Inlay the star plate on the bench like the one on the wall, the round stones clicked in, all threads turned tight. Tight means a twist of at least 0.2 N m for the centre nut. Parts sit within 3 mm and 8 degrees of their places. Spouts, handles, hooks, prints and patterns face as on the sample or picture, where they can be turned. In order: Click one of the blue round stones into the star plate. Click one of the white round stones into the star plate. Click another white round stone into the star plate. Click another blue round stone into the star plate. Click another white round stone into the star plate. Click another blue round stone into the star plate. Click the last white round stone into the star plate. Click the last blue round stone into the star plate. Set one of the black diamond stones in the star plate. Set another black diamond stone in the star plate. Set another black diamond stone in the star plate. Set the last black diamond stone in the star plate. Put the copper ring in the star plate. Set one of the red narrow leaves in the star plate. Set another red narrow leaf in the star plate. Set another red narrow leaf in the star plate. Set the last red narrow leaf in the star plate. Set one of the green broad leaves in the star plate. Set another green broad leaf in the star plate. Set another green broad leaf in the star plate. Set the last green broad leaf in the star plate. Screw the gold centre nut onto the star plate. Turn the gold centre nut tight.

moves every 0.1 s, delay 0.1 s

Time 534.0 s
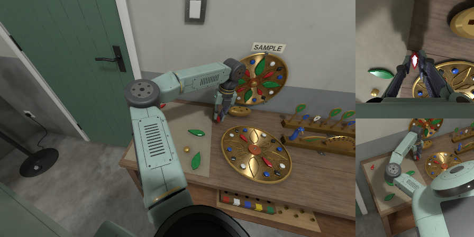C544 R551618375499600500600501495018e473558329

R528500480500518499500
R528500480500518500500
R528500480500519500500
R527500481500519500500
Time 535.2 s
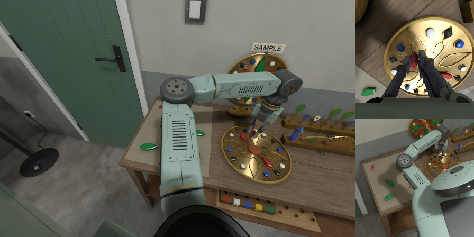C544 R587618349500600500562500421018e500560334

R521502485500514499500
R518503488500512500500
R514503490500509500500
R510504492500507500500
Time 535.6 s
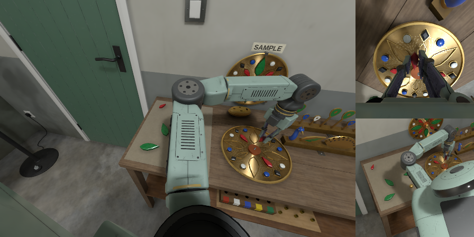C544 R595619343500600500547500412018e505561335

R506504495500505500500
R505503497500503500500
R503502499
R501501499
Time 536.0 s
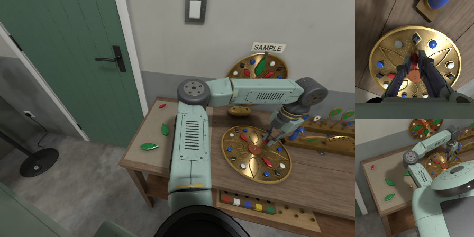C544 R599620341500600500540500408018e509561335

R500501500
hold
hold
hold
R500500500500501500500
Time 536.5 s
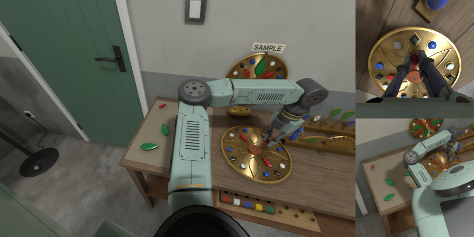C544 R599620341500600500540500408018e509562335

hold
R500500500500500500500
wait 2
R500502500
R500504499500499500500
